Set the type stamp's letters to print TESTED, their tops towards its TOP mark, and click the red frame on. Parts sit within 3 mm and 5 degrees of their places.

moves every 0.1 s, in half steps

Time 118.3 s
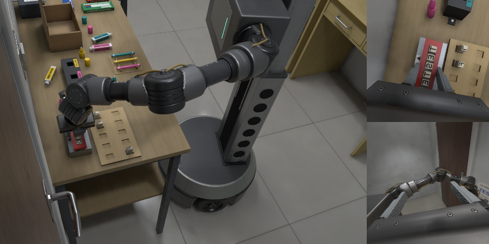C550 R520645514517507402402494482110e476675621 L444759446487593534593500536043e513671417

L500502500
hold
hold
L502496500
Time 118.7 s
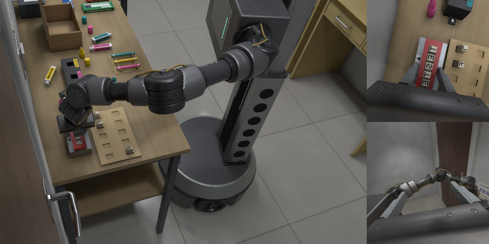C550 R520645514517507402402494482110e476675621 L444760446487593534593500536048e513671417

L502494500500500500484
L500494500
hold
hold
hold
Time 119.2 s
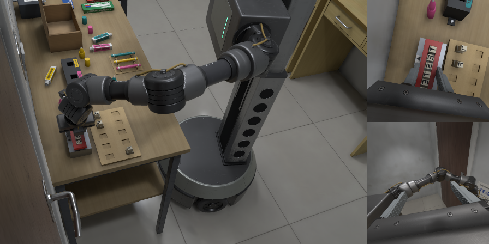C550 R520645514517507402402494482110e476675621 L444759446487593534593500536041e513671417

L500502500
L502506500
L502508500
L500506500
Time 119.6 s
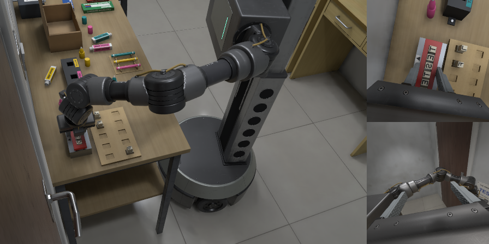C550 R520645514517507402402494482110e476675621 L444759446487593534593500536041e513671417

hold
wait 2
L500516500
L500524500
L500532500
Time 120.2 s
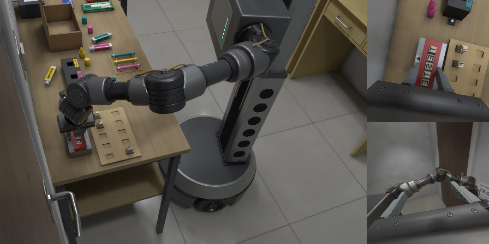C550 R521645514517507402402493482110e476675621 L444759446487593534593500536041e513671418

L500538500
L500542500
L500544500
L500546500
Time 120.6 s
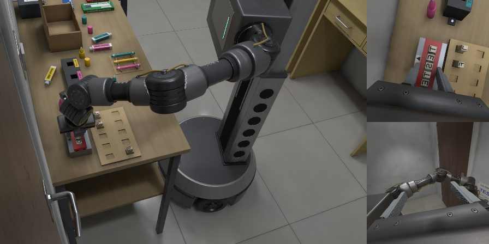C550 R522645514517507402402493482110e476675621 L444760446486593534593501536041e513672417

L500544500
L500536500
L502526500
L500516500
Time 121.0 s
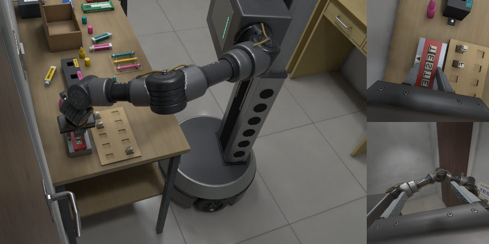C550 R521645514517507402402493482110e476675621 L444760446486593534593501536041e513672417

L500508500
L500502500
L500498500
L500496502
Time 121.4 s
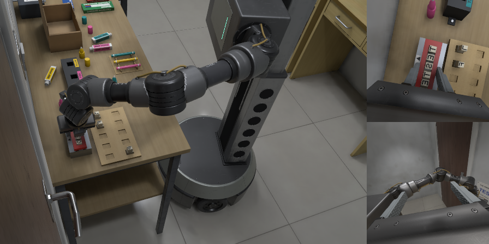C550 R520646514517507402402494482110e476675621 L444760446486593534593501536041e514672417

hold
hold
hold
L500496500498500500511
hold
